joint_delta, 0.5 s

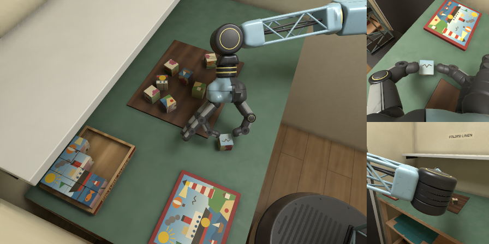R joints 58 105 81 101 -62 81 -1, 584 65 61, -44 56 -71, 77 64 3, 37, tips 0 -32 158, 30 125 157, 0 29 160, -30 124 157. Torso joints 614. Camera 482 459 738, 29 -45 -84, -83 -56 1

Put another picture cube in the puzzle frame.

R496506489494494496486499t500500500i500500500m500500500r500500501
